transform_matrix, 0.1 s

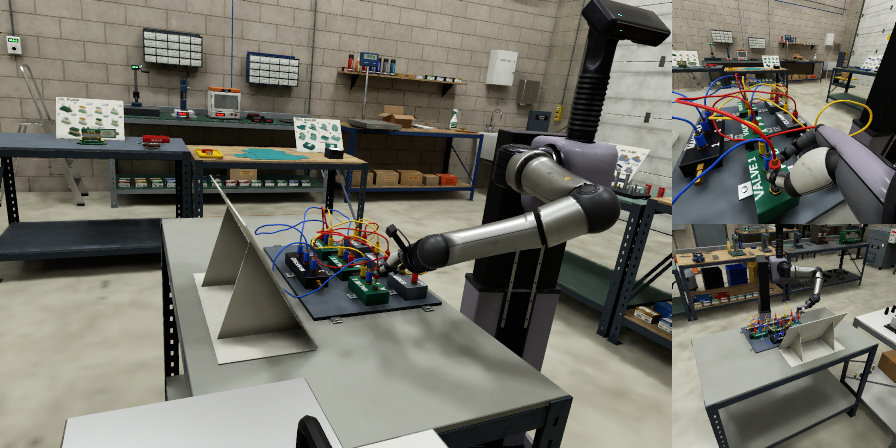R 111 -480 92, -38 -63 -68, -86 50 2, 3, tips 13 28 104, 13 50 105, 6 38 53, -8 36 47. Base. Camera 1104 -745 503, -95 15 -29, 13 99 8
matrix: -0.331 -0.865 -0.378 0.111 -0.592 0.502 -0.630 -0.480 0.735 0.016 -0.678 0.092; gripper: 0.003; thumb: 0.013 0.028 0.104; index: 0.013 0.050 0.105; middle: 0.006 0.038 0.053; ring: -0.008 0.036 0.047
base: 0.000 0.000 0.000

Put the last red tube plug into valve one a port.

matrix: -0.331 -0.865 -0.377 0.111 -0.593 0.502 -0.630 -0.479 0.734 0.015 -0.679 0.082; gripper: 0.000; thumb: 0.014 0.041 0.099; index: 0.015 0.037 0.100
